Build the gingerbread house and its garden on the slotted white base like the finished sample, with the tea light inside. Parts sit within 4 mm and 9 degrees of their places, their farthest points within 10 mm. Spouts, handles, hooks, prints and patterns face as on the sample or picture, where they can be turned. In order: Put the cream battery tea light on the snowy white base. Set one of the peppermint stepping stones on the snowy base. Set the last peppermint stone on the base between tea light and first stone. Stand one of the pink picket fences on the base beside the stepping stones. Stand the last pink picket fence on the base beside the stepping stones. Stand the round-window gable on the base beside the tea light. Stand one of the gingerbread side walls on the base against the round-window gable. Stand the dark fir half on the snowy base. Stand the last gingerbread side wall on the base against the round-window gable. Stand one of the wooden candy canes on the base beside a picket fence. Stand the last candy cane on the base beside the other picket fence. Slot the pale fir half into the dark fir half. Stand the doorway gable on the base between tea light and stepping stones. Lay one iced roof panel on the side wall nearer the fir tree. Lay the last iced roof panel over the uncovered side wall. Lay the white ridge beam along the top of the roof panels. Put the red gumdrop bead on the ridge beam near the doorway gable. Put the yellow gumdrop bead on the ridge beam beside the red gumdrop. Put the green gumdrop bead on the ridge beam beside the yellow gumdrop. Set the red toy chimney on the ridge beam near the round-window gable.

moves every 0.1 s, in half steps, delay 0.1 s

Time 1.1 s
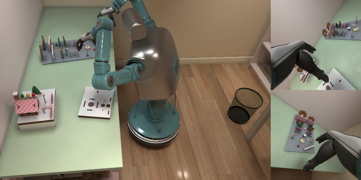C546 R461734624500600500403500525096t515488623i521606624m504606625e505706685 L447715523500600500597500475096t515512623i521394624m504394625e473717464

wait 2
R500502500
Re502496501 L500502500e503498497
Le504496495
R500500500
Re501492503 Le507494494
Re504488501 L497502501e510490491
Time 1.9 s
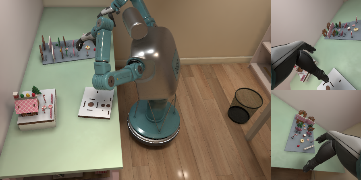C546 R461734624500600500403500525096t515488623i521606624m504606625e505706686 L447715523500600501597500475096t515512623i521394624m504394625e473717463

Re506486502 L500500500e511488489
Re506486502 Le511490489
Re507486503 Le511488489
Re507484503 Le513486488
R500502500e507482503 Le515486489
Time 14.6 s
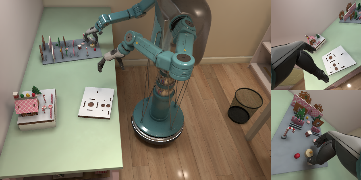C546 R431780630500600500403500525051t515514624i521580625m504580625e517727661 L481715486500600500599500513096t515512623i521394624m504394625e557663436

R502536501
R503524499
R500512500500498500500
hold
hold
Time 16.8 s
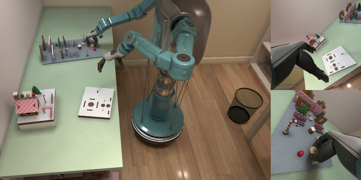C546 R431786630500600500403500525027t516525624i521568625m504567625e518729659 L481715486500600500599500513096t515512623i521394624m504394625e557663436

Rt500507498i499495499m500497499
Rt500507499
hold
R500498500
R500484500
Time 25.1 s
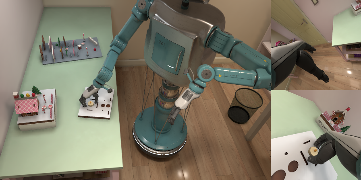C546 R448785483501600501408501461048t515515625i521578625m504579626e485733564 L562715416500600500567500574096t515512623i521394624m504394625e652663427

hold
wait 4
R499484502t500501500i500499500m500499500
R498468506501502498500
R489456523500506500500e481490521
R478454545500508500500
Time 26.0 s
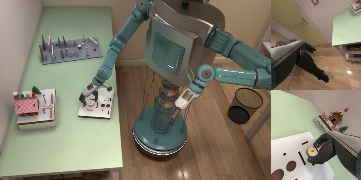C546 R448781484501600501408502462048t515515625i521578625m504579626e485733565 L562715416500600500567500574096t515512623i521394624m504394625e652663427

R467464567500510500500
R460476581500514500500
R453484591500516500500
R452490595500516500500
R451492597500518500500
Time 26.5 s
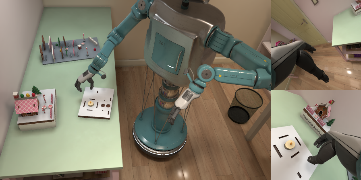C546 R438773504501600501404501473048t515515625i521578625m504578626e480730579 L562715416500600500567500574096t515512623i521394624m504394625e652663427

R451492597500518500500e487472572
R451490597500516500500
R450490599500516500500
R450492599500518500500
R449492596500518500500
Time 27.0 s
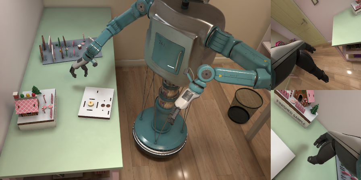C546 R427771527501600500401501487048t515515625i521578625m504578626e478723599 L562715416500600500567500574096t515512623i521394624m504394625e652663427

R451492597502518501500
R451490597502518501500
R451490597500516500500e497456551
R450490599500516500500e499454547
R450492599502518501500e502460539
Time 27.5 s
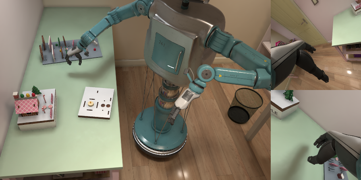C546 R412768556501600500400501504048t515515625i521578625m504578626e478712614 L562715416500600500567500574096t515512623i521394624m504394625e652663427

R451492597502518501500
R451492597500516500500
R451490597500516500500
R451490597499518502500
R451490597501518503500
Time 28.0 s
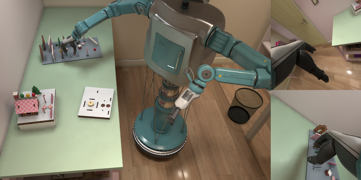C546 R400766582501600499402501520048t515515625i521578625m504578626e479703623 L562715416500600500567500574096t515512623i521394624m504394625e652663427

R453492598502518501500
R451496597500516500500e488482502
R453506593500516500500e485486494
R457518586502516501500
R468542565502512501500
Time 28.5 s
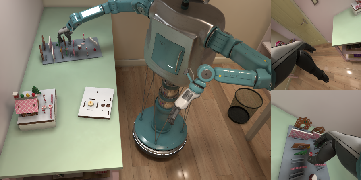C546 R388765605501600499406501533048t515515625i521578625m504578626e477699624 L562715416500600500567500574096t515512623i521394624m504394625e652663427

R479558541
R491556518501502503500
R497540503501502503500
R501522498
R501508498500500500500
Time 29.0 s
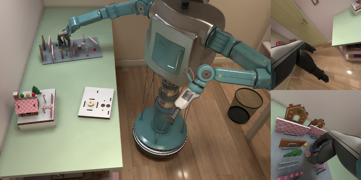C546 R383777615500600499408500539048t515515625i521578625m504578626e474705617 L562715416500600500567500574096t515512623i521394624m504394625e652663427

hold
hold
hold
Re504512495
Re510526487
Re512534481
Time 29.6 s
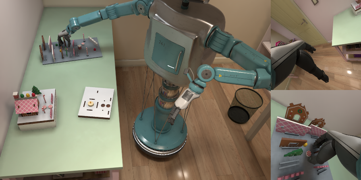C546 R383778615500600499408500539048t515515625i521578625m504578626e475707616 L562715416500600500567500574096t515512623i521394624m504394625e652663427

Re511534478
Re510534476
Re506526479
hold
hold
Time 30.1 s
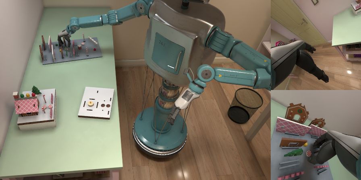C546 R383778615500600499408501539048t515515625i521578625m504578626e477715610 L562715416500600500567500574096t515512623i521394624m504394625e652663427

hold
Rt500503500i500497500m500497500
Rt500505500i500495500m500495500
Rt500505500m500495500
Rt500505500i500496500m500495500
Rt500502500i500499500m500499500
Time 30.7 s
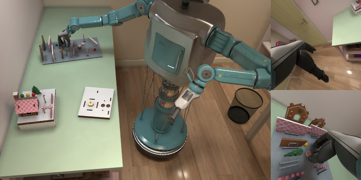C546 R383778615500600499408500539040t515519625i521574625m504574625e477715610 L562715416500600500567500574096t515512623i521394624m504394625e652662427

Rt501506499i500496500m500498499
Rt500501500i501500500m500499500
Rt500505499i500497499m500497499
R500502500t500499500i500500501m501500500
R500510500i500500501
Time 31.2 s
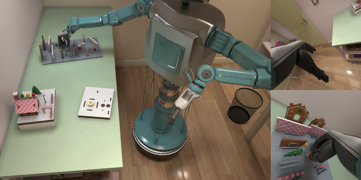C546 R383778615500600499408500539031t515525624i521570625m504570625e477715610 L562715416500600500567500574096t515512623i521394624m504394625e652663427

R502520501502500501500
R500530500
R500538500m499500500
R500534500
R500524500
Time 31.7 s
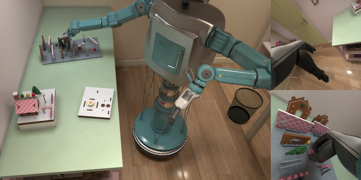C546 R383785615500600500408500539033t515523624i521571626m504571625e476716607 L562715416500600500567500574096t515512623i521394624m504394625e652663427

R501512498
hold
R500500500
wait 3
Rt500502500i500495499m500498500
Rt500504500i500493499m500496500
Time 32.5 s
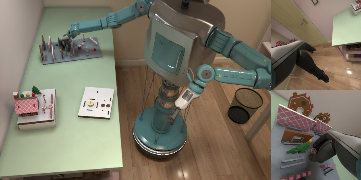C546 R384787615500600500408500539033t515523624i521571626m504571625e476717605 L562715416500600500567500574096t515512623i521394624m504394625e652663427

Rm500496500
Rt500504500i500496500m500496500
Rt500503500i500496500m500496500
Rt500503500i500496500m500496500
Rt500503500i500496500m500496500
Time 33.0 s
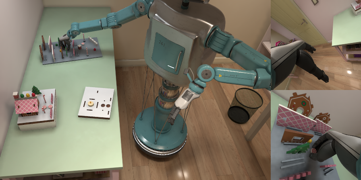C546 R383787615500600500408500539021t515528624i521563625m504566625e476717605 L562715416500600500567500574096t515512623i521394624m504394625e652663427

Rt500501500i500501500m500496500
Rt500499500i500501500m500496500
Rm500495500
Rt500503500i500498500m501500500
Rt500509498i500495499m500500499
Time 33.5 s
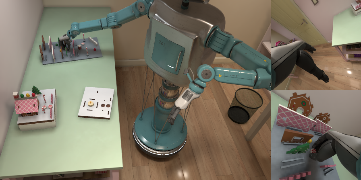C546 R383787615500600500408500539018t515528624i521562625m504560625e476717605 L562715416500600500567500574096t515512623i521394624m504394625e652663427

Rt500507498i500496499m500501499
Rm500499499
Rt501506499i499496499m500498499
Rt501507498i499495498m500497499
hold
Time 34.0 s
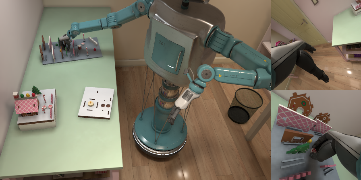C546 R383787615500600500408500539016t515530624i521561625m504562625e476717605 L562715416500600500567500574096t515512623i521394624m504394625e652663427

hold
R500484500i500495499
R500470500
R499464502
R500468500
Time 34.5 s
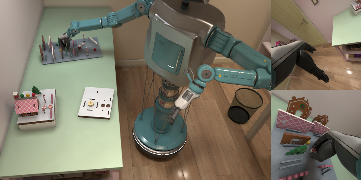C546 R384783615500600500408500539016t515530624i521561625m504561625e477717607 L562715416500600500567500574096t515512623i521394624m504394625e652663427

R500480500
hold
hold
hold
R500484500
R500464500
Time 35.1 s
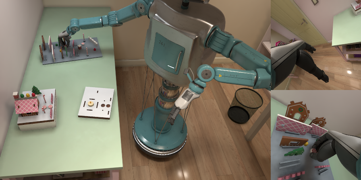C546 R383779615500600500408500539016t515530624i521561625m504561625e477716609 L562715416500600500567500574096t515512623i521394624m504394625e652663427

R504440495
R510426487500496500500
R525428465500490500500
R540444443498486499500t501509498i499494498m501497499
R553472424498482499500t501510498i499493498
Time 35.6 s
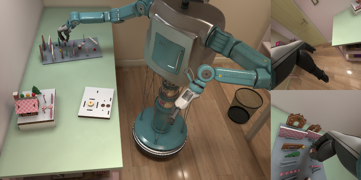C546 R386764612499600500407499536016t515530624i521561625m504561625e481714616 L562715416500600500567500574096t515512623i521394624m504394625e652662427

R560492414500480500500t501511498m500496499
R564506409501480498500
R564512407499478497500
R566516410498478499500
R564514409498478499500
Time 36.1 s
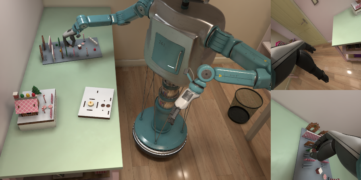C546 R400761592499600501402499521015t515531624i521561625m504561625e490719618 L562715416500600500567500574096t515512623i521394624m504394625e652662427

R564514409498478499500t501508498i500494498e519516495
R564514409498478499500t501506498i500495498m501497499
R564514409498478499500t501508498i500494498
R564512409498478499500t501510498i500494498
R564512409500478500500t501509498
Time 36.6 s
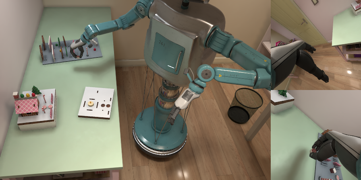C546 R418765565499600499400499499015t516530624i521560625m504561625e496725616 L562715416500600500567500574096t515512623i521394624m504394625e652662427

R564512409500478500500t500507498i499496499
R564512409498478499500t501508498i499495499
R564512409498478499500t501509497i499494498
R564514409498478499500t501510497e499520463
R564514409498478499500t500507498i500495498
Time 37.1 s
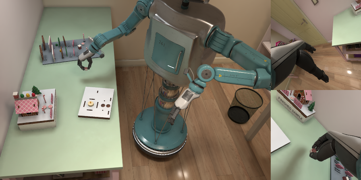C546 R435768540499600499402499479015t516530624i521561625m504561625e498731608 L562715416500600500567500574096t515512623i521394624m504394625e652662427

R563514411498478499500t501508498
R564512409500478500500t500507498
R564512409500478500500
R564512409498478499500
R564512409498478499500t501509498
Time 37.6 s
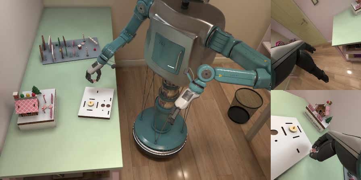C546 R452772516499600499408499460016t515530624i521560625m504561625e499737595 L562715416500600500567500574096t515512623i521394624m504394625e652663427

R564512409498478499500t501508499
R561512410498478499500
R560514414500480500500t501508498e508508441
R554518422500480500500
R547522435498484499500
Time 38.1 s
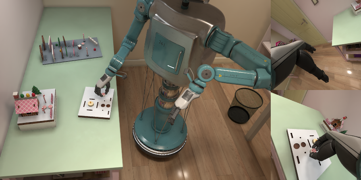C546 R468775492500600498418499443015t515530625i521560625m504561625e502741578 L562715416500600500567500574096t515512623i521394624m504394625e652662427

R532528457498490499500t501509497m500497498
R514528480t501507498
R505518493498498499500
Rm500498499
Ri500496499
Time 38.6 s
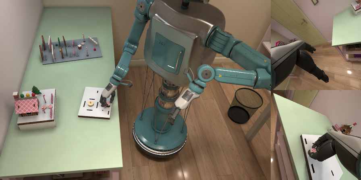C546 R475781482500600498423499436015t516530624i521560625m504561625e505742571 L562715416500600500567500574096t515512623i521394624m504394625e652662427

hold
hold
R496504500503498499500
R494508500505498498500
R496510499503498497500
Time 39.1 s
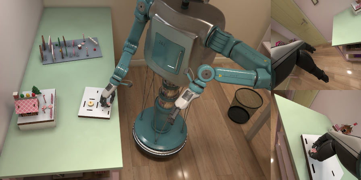C546 R475782482501600498424499435016t516530624i522561625m504561625e504742571 L562715416500600500567500574096t515512623i521394624m504394625e652662427

R498512499
R500510500
R500508500
R502506501
R502506501
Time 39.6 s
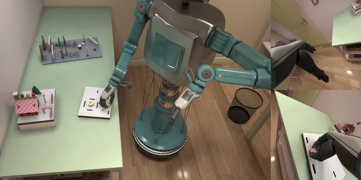C546 R475784482502600499424501435016t516530624i522561625m504561625e504742570 L562715416500600500567500574096t515512623i521394624m504394625e652662427

R500504500
hold
hold
Rt500506499i499497499
R498500499t500502500i500499500m500499500
Rt500499500i500501500m500501500
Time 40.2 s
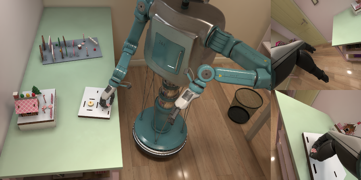C546 R475785482502600499424501435016t516530624i522561625m504561625e504742570 L562715416500600500567500574096t515512623i521394624m504394625e652662427

Rt500499500i500501500m500502500
Rt500498500i500502500m500502500
Rt500498500i500503500m500503500
Rt500494500i500508500m500506500
Rt500491500i500511500m500510500
